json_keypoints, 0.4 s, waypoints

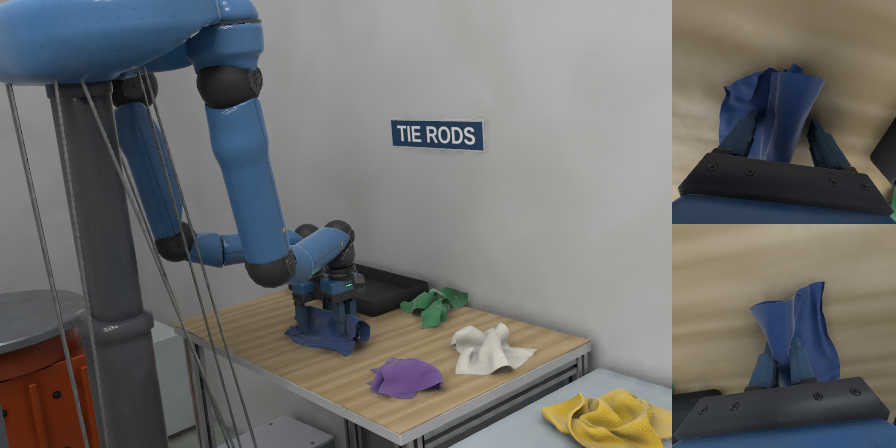R 423 -31 902, 0 0 -100, -100 1 0, 20. L 425 96 877, 0 0 -100, 100 -1 0, 70. Base. Camera -632 -1452 1544, 58 78 -22, 79 -61 -9
{"right": {"points": [423.5, -31.0, 1021.9, 443.3, -31.0, 901.9, 403.4, -30.6, 901.9]}, "left": {"points": [425.0, 95.6, 997.0, 470.2, 95.3, 877.1, 380.3, 96.2, 876.9]}, "base": [0.0, 0.0, 0.000]}

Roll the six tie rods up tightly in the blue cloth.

{"right": {"points": [423.4, -31.1, 1022.7, 441.3, -30.9, 902.7, 405.3, -30.6, 902.7]}, "left": {"points": [424.0, 96.0, 996.4, 466.9, 95.7, 876.6, 382.0, 96.4, 876.3]}}
